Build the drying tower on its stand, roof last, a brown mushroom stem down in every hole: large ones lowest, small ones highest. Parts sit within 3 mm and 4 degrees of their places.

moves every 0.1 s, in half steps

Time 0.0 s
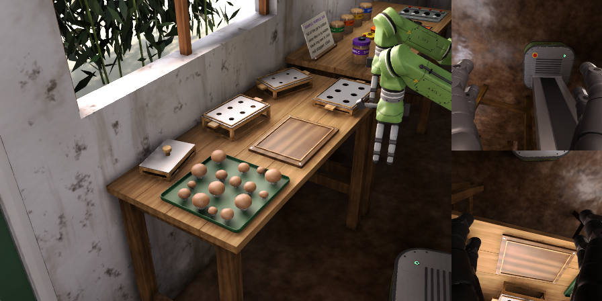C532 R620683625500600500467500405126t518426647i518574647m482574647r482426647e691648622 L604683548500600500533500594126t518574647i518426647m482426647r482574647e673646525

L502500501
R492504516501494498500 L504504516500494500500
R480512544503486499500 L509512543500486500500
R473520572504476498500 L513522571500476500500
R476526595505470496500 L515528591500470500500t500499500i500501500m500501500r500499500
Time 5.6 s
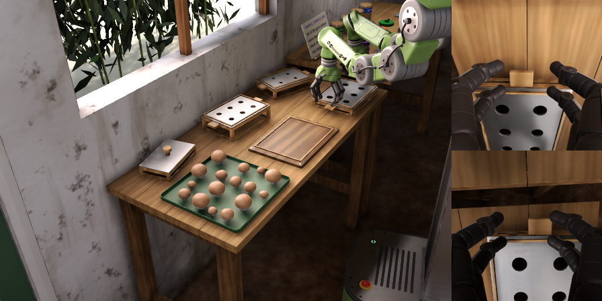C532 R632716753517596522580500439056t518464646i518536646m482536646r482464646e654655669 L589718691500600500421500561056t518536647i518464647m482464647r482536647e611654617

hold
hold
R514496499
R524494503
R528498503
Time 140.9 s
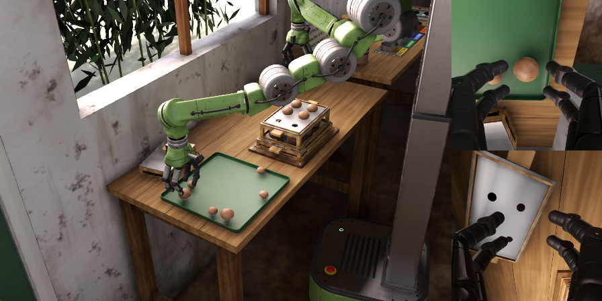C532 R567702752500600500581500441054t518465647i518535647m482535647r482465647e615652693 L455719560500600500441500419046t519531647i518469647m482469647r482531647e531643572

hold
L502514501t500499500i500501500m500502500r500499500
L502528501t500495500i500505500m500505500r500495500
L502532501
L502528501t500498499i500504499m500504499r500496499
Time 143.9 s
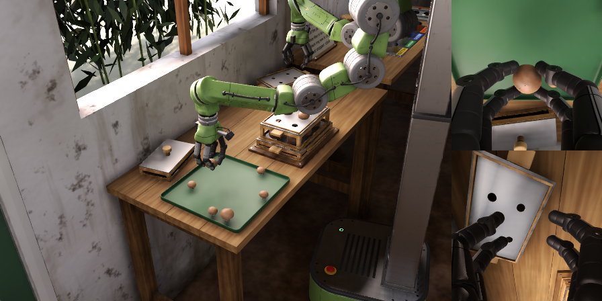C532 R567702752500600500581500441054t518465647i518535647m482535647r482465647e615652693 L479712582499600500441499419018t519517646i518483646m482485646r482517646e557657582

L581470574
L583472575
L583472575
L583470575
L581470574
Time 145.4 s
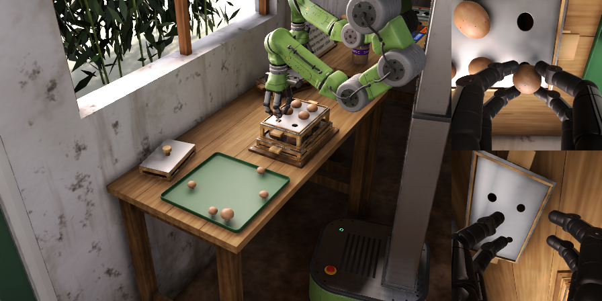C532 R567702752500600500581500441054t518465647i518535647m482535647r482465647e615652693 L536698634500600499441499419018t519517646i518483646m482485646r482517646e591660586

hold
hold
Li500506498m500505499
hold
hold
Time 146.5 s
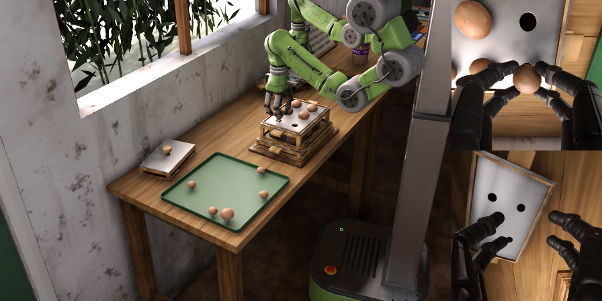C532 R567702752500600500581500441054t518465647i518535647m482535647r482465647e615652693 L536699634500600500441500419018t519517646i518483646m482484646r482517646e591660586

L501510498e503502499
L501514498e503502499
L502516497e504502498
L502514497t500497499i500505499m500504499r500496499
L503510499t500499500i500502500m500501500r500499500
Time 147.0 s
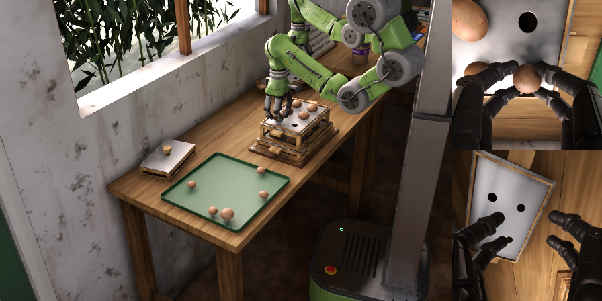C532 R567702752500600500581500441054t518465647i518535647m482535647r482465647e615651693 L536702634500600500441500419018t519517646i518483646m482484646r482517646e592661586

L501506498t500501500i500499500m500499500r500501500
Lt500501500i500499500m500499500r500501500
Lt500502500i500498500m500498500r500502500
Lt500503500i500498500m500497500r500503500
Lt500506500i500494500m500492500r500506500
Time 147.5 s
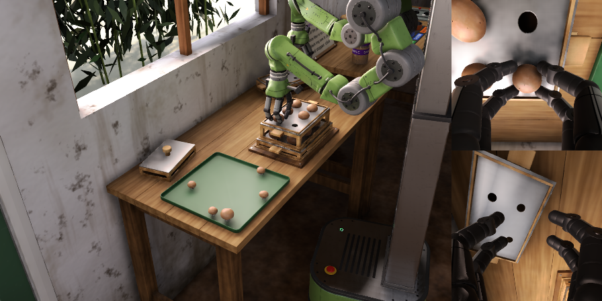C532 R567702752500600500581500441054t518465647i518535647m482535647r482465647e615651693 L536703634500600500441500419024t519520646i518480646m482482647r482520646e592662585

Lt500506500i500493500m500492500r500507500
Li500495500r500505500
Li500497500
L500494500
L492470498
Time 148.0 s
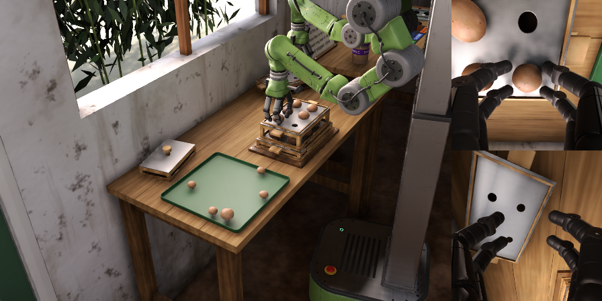C532 R567702752500600500581500441054t518465647i518535647m482535647r482465647e615651693 L536703634500600500441500419036t519526646i518474646m482474647r482526646e592662586

L478450489
L452450476
L428466461t500504500i500496500m500496500r500504500
L417490443t500505500i500495500m500495500r500505500
L421512429i500496500
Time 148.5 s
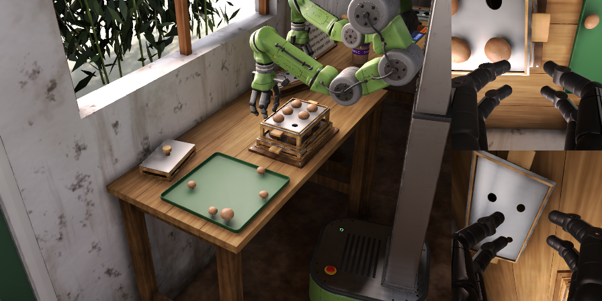C532 R567702752500600500581500441054t518465647i518535647m482535647r482465647e615651693 L522694627501600500441500419042t519529646i518471646m482471647r482529646e584655589

L430522418
L440524410
L447526405
L452524401
L458524398
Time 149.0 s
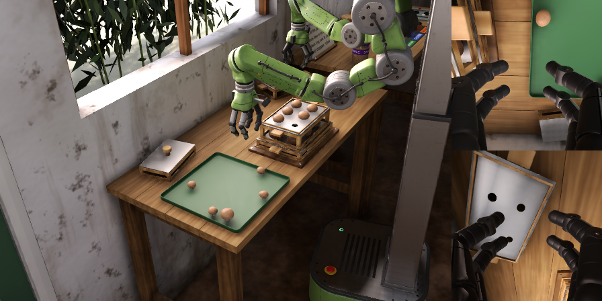C532 R567702752500600500581500441054t518465647i518535647m482535647r482465647e615651693 L506700604501600501441501419045t519531646i518469646m482469647r482531646e578657586

L463526398
L466526398
L471524396
L475524394
L477524395
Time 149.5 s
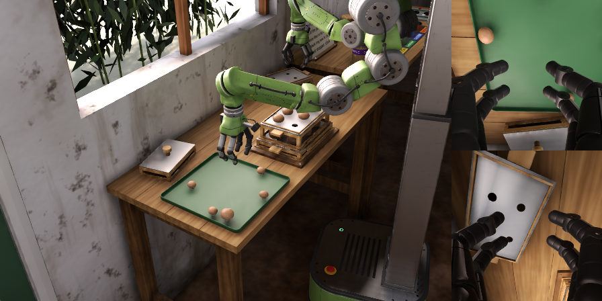C532 R567702752500600500581500441054t518465647i518535647m482535647r482465647e615651693 L497707577501600501441501419045t519531646i518469646m482469647r482531646e572658581

L479524394
L482524394
L484524395
L484524395
L487524397
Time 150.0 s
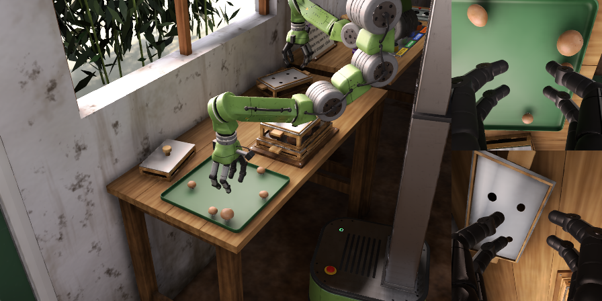C532 R567702752500600500581500441054t518465647i518535647m482535647r482465647e615651693 L491713549501600501441501419045t519531646i518469646m482469647r482531646e564658572

L491522406
L493522426
L495520450
L500512477
hold
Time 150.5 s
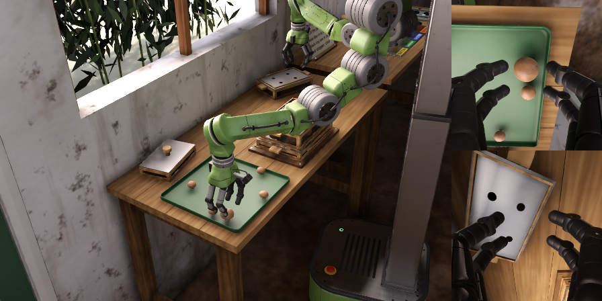C532 R567702752500600500581500441054t518465647i518535647m482535647r482465647e615651693 L489719532500600501441501419045t519531646i518469646m482469647r482531646e559657565

hold
hold
hold
hold
L500498500
L501498503
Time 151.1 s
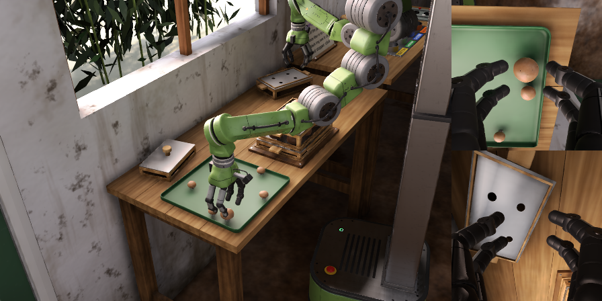C532 R567702752500600500581500441054t518465647i518535647m482535647r482465647e615651693 L489719532500600500441500419045t519531646i518469646m482469647r482531646e559658565

hold
hold
hold
L503514499t500497500i500503500m500504500r500497500
L502528501t500496500i500505500m500505500r500496500
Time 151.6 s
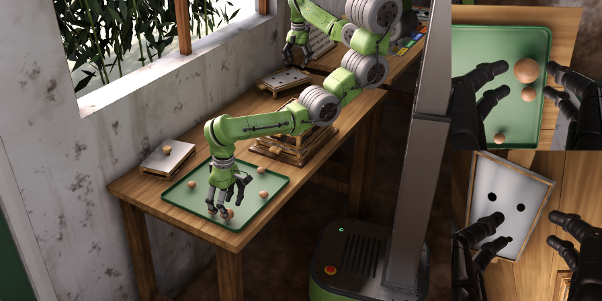C532 R567702752500600500581500441054t518465647i518535647m482535647r482465647e615651693 L490721533500600500441500419043t519529646i518470646m482470647r482530646e559658565

L502534501t500496500r500496500
L502528501i500504499m500504499r500496499
L503518499t500494499i500508498m500509498r500492498
L503506499t500496500i500504500m500505500r500496500
Lt500496500i500503501
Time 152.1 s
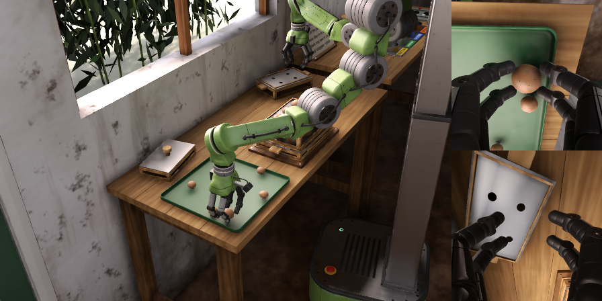C532 R567702752500600500581500441054t518465647i518535647m482535647r482465647e615651693 L489726533500600500441500419028t519523646i518478646m482479646r482523645e559660565

L502500501t500497501i500502502m500503501r500498502
Lt500496501i500504501m500504501r500497501
Lt500496500i500505500m500505500r500496500
Lt500495500i500506500m500505500r500495500
Lt500499500i500506500m500501500r500495500
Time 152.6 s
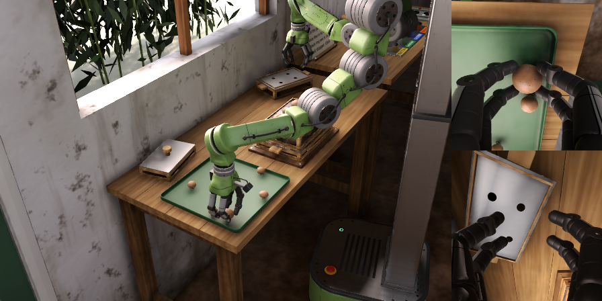C532 R567702752500600500581500441054t518465647i518535647m482535647r482465647e615651693 L489726533500600500441500419021t519519647i518482647m482483647r482519647e559660565

L503494502t500498499i500503499m500502499r500499499
L503474514t500495498i500507497m500508497r500494498
L504454533t500493497i500509496m500510496r500492497
L506452564m500509497
L510460592i500507497
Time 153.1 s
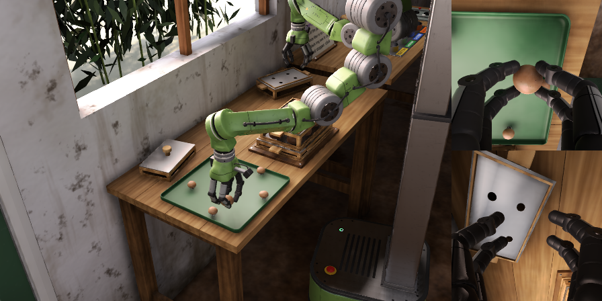C532 R567702752500600500581500441054t518465647i518535647m482535647r482465647e615651693 L490718542500600500441500419017t519517646i518484646m482484646r482519646e562659569

L514468609m500507498
L515472611
L518474611
L520472610
L526472609
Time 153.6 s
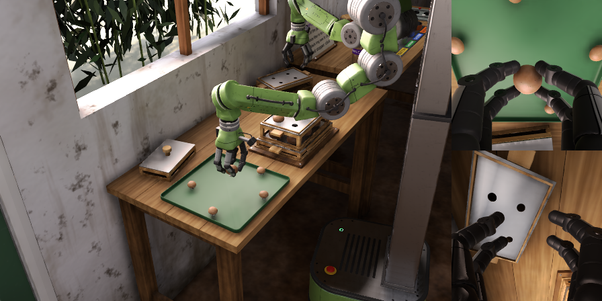C532 R567702752500600500581500441054t518465647i518535647m482535647r482465647e615651693 L494712569500600499441499419017t519517646i518484646m482485646r482518646e570661579

L529474608
L531474607
L537472606
L543472603
L550474600
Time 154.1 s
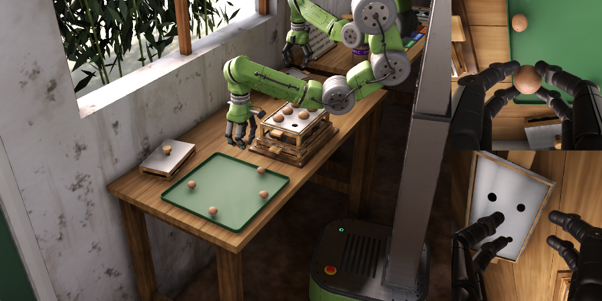C532 R567702752500600500581500441054t518465647i518535647m482535647r482465647e615651693 L504704599499600499441499419017t519517646i518484646m482485646r482518646e577660585

L557474595
L565474590
Re499502502 L575472580e538486502
L586472570
L597476556
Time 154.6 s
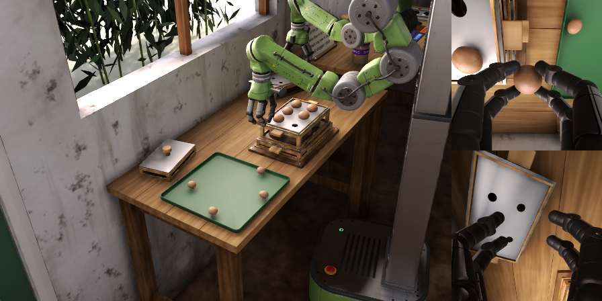C532 R567702752500600500581500441054t518465647i518535647m482535647r482465647e615652693 L523697621499600499441499419017t519517646i518484646m482485646r482518646e587658587

L604482541
L605490523t499495499i500506498r500492497
L603502511
L583514498
L558520493
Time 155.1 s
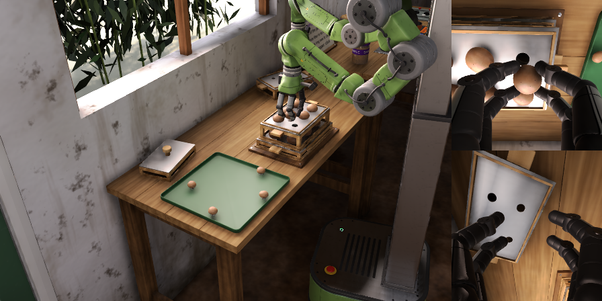C532 R567702752500600500581500441054t518465647i518535647m482535647r482465647e615652694 L547697625499600500441499419017t519517646i518484646m482484646r482518646e601659577

L529516494
L511508497t500497499i500504499m500505498r500495498
hold
hold
hold
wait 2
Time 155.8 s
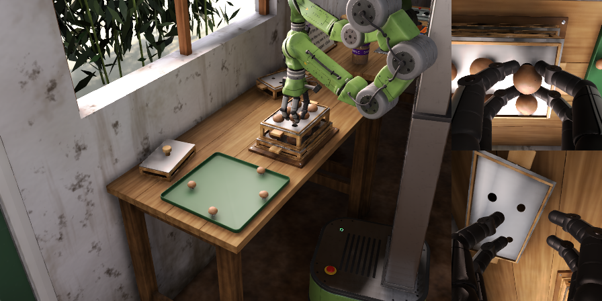C532 R567702752500600500581500441054t518465647i518535647m482535647r482465647e615652694 L550698625500600500441500419017t519517646i518483646m482484646r482518646e603660575

L502500497
hold
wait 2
L503502499
L503508499
L501512498e504502498
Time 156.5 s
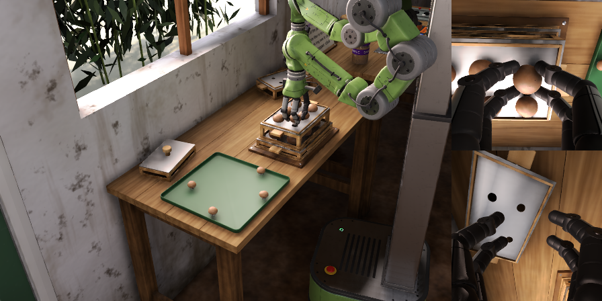C532 R567702752500600500581500441054t518465647i518535647m482535647r482465647e615652693 L550700625500600500441500419017t519517646i518483646m482484646r482518646e603661575

L501512498e505502496
L501514498e504502498
L503514499t500498499i500504499m500504499r500496499
L501510498t500499500i500501500m500501500r500499500
L501506498t500501500i500499500m500499500r500501500
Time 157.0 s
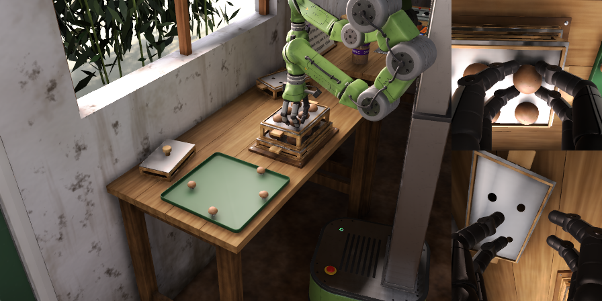C532 R567702752500600500581500441054t518465647i518535647m482535647r482465647e615652693 L550703625500600500441500419018t519517647i518483647m482484646r482519646e604661574

Lt500501500i500499500m500499500r500501500
Lt500502500i500498500m500498500r500502500
Lt500503500i500497500m500498500r500502500
Lt500506500i500493500m500493500r500506500
Lt500507500i500493500m500492500r500507500
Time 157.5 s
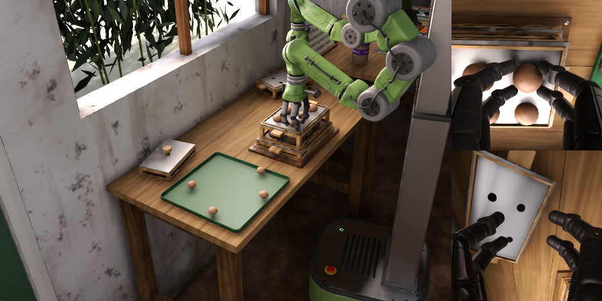C532 R567702752500600500581500441054t518465647i518535647m482535647r482465647e615652693 L550703625500600500441500419029t519523647i518478647m482479647r482523646e604662574

Lr500505500
Lr500502500
R495500492e497510501 L500492500
R478502475500498500500 L494468499500504500500
R456504453 L479448497500510500500
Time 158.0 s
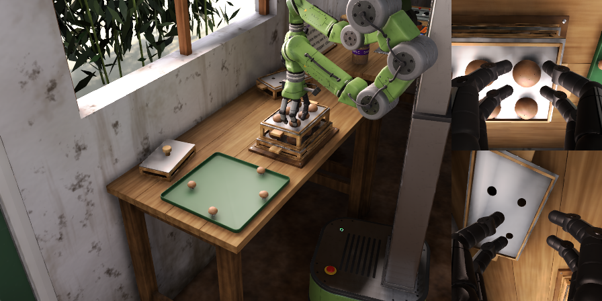C532 R563702749500600500581500442054t518465647i518535647m482535647r482465647e614653693 L549699625500600500439500420036t519527647i518474647m482474647r482527646e603660575

R438506432500496500500 L453450493500522500500
R428510422500496500500t500499500i500501500m500501500r500499500 L432470489500532500500t499504500i500496500m500496500r500504500
R423510421500496500500 L421490488500536500500t499509500i500490500m500490500r500509500
R422510420499496502500 L418504488502538501500t500509500r500509500
R422510420499496502500t500499500i500501500r500499500 L419514491501538503500t500506500
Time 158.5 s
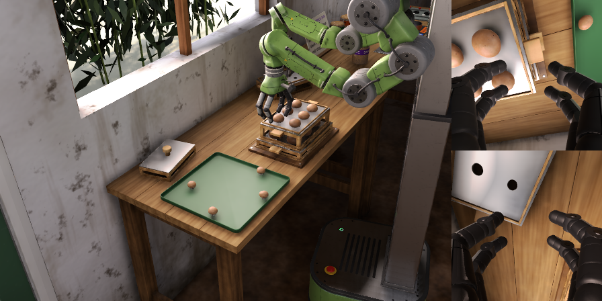C532 R544705729501600500583500445055t518464647i518536647m482536647r482464647e609655689 L530695622501600500419501442053t518535647i518466647m482466647r482534646e594654583

R425508420499496502500 L420518489501538503500
R425508420499496502500 L422518490501538503500
R425508420499496502500 L422518490501538503500i500499500
R423510421499496502500 L422520490499536502500
R423510421499496502500 L419520491499536502500
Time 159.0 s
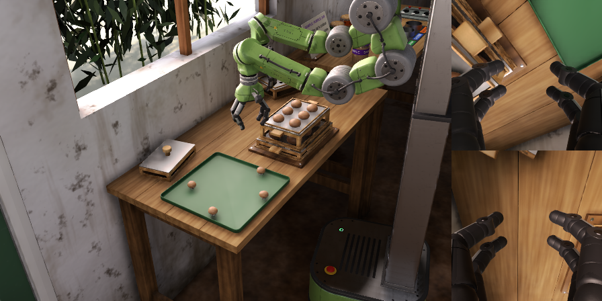C532 R523708708501600500585499448056t518464647i518536647m482536647r482464647e597655686 L509700620501600500404501472056t518536647i518464647m482464647r482536646e579654590

R423510421499496502500 L419520491501538503500
R423508421499496502500 L419520491501538503500
R423508421 L422520490501538503500
R426508421499496502500 L421518492501538503500
R429508425 L421518492501536503500
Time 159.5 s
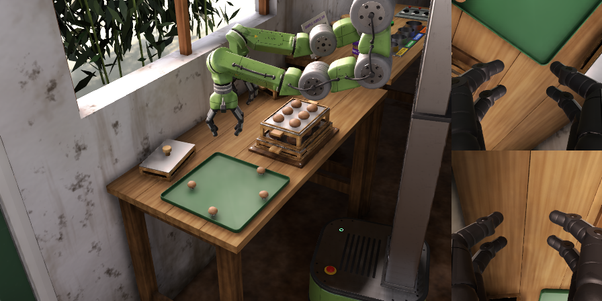C532 R503711688501600500587499451056t518464647i518536647m482536647r482464647e581652680 L487705618501600500400501506056t518536647i518464647m482464647r482536646e562651594

R435506433499496502500 L421520492501536503500
R449504449 L421520492501538503500
R465502465 L422518493501538503500
R484500484 L426516495501534503500
L435514496501532503500
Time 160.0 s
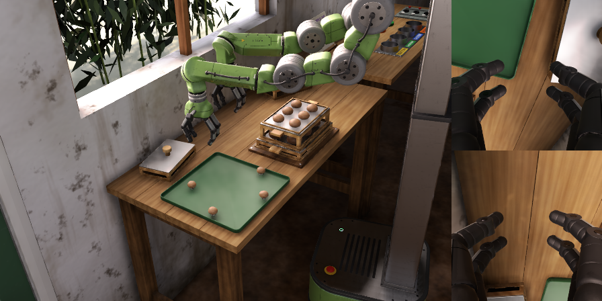C532 R492712677501600500588499452056t518464647i518536647m482536647r482464647e569646676 L466711615501600500407501538056t518536647i518464647m482464647r482536646e543645596

L448512497501526503500
L464508497501518503500
L484502500
L496498502501502503500
hold
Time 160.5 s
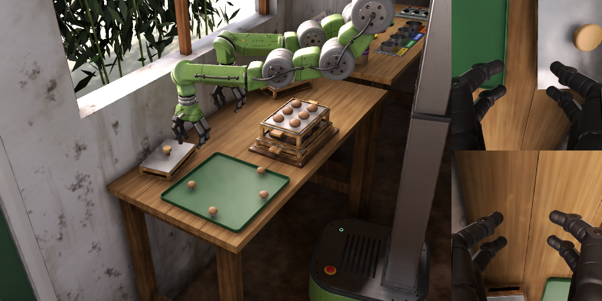C532 R492712677501600500588499452056t518464647i518536647m482536647r482464647e570646676 L460712615501600500412500548056t518536647i518464647m482464647r482536646e535641597

hold
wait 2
R503500502 L503498502
hold
R503498502 L503498502
hold
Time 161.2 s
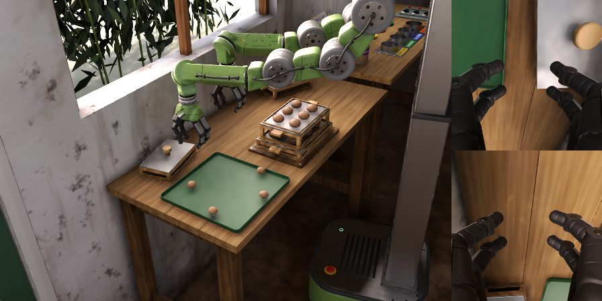C532 R492712678501600500588499452056t518464647i518536647m482536647r482464647e570646676 L460712615500600500412500548056t518536647i518464647m482464647r482536646e535641597

hold
hold
B499497495
B497489484
B493478469
B489468455
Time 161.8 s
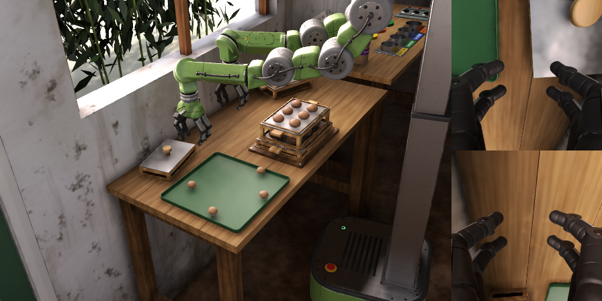C532 R495712683501600500586499449056t518464647i518536647m482536647r482464647e575646682 L461713621500600501414500550056t518536647i518464647m482464647r482536646e537641605

R512498512499500502500 B486460443
B484454434
B482450427
R502496497 B481449425
B481449425
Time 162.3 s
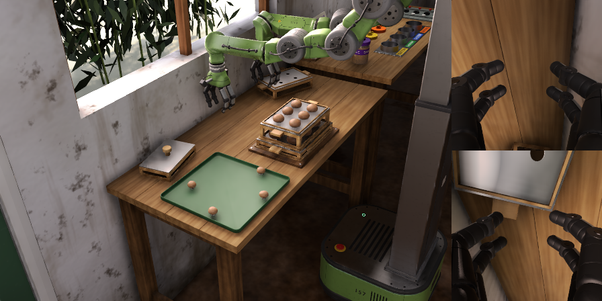C532 R535713737501600500570499429056t518464647i518536647m482536647r482464647e609646712 L486712686500600500429500571056t518536647i518464647m482464647r482536646e553641646

B482452429
B484456435
B487463445
B490471457
B493481471
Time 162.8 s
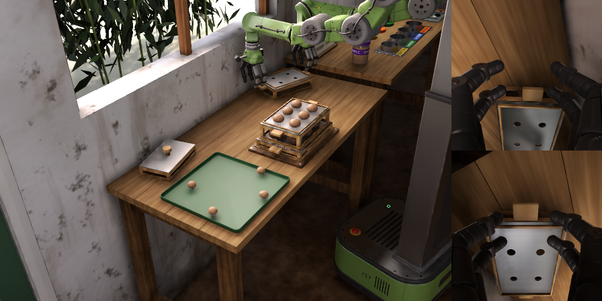C532 R579712771500600499553499415056t518464647i518536647m482536647r482464647e645646732 L520712733500600500446500584056t518536647i518464647m482464647r482536646e576641680

B497491487
hold
hold
hold
hold
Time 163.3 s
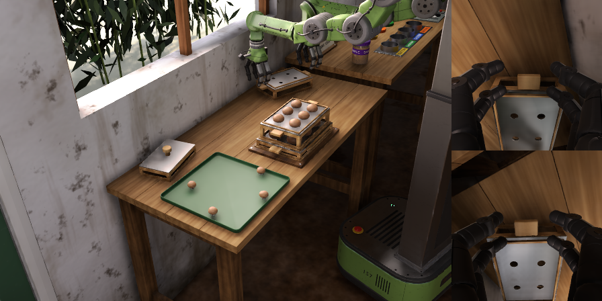C532 R582712773501600500551499414056t518464647i518536647m482536647r482464647e649646733 L522713736500600500448500586056t518536647i518464647m482464647r482536646e579641683

hold
hold
hold
hold
hold
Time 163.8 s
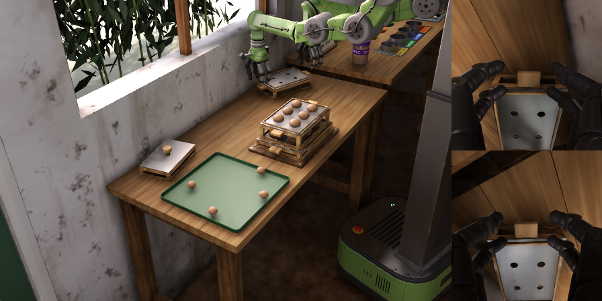C532 R584712774500600500551500414056t518464647i518536647m482536647r482464647e649646733 L524712736500600500448500586056t518536647i518464647m482464647r482536646e579641683

R499518497t500504500i500496500m500497500r500504500e496512502 L503518502t500496500i500504500m500503500r500497500e496512507
R498538499t500504499i500494499m500494499r500506499 L507538509t500496499i500506499m500505499r500495499
R500550500500498500500t500502500i500498500m500498500r500502500 L509548508t500498500i500502500m500502500r500498500
R499544502t500503500i500496500m500496500r500504500 L505542508t500497500i500504500m500504500r500497500
R504544498t500501500i500501500m500501500r500500501 L504544500t500500501i500499500m500500501r500500501
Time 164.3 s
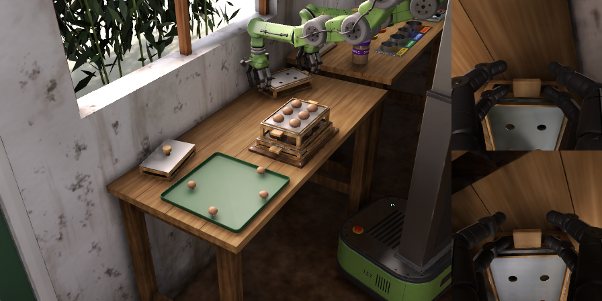C532 R583722774501600500552499415049t518467647i518532646m482532647r482468646e648649734 L524722738500600500448500586049t518533647i518468647m482467646r482533646e578644684

R502534497t500502500i500498500m500497500r500502500 L503536499t500498500i500503500m500502500r500498500
R502524497t500505500i500495500m500495500r500505500 L502524497t500495500i500505500m500505500r500495500
R503514499i500495500 L504514498i500505500r500495500
R504508500t500505500i500495500m500495500r500505500 L504506498t500495500i500505500m500505500r500495500
Rt500505500i500495500m500495500r500505500 Lt500495500i500505500m500505500r500496500
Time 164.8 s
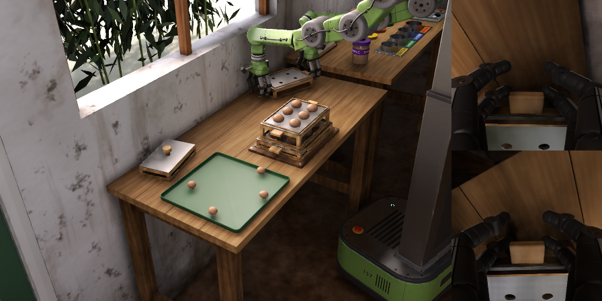C532 R582728774501600500552499415038t518473646i518527646m482527647r482473647e647649734 L524728738500600500448500586038t518527647i518473646m482473647r482528646e577645685

Rt500505500i500495500m500495500r500505500 L503498499t500495500i500505500m500505500r500495500
Rt500505500i500495500m500495500r500505500 Lt500495500i500505500m500505500
Rt500505500i500495500m500495500r500505500 Lt500495500i500505500m500505500r500496500
Rt500505500i500495500m500495500r500505500 Lt500495500i500505500m500505500r500496500
Rt500505500i500495500m500495500r500505500 Lt500495500i500505500m500505500r500496500
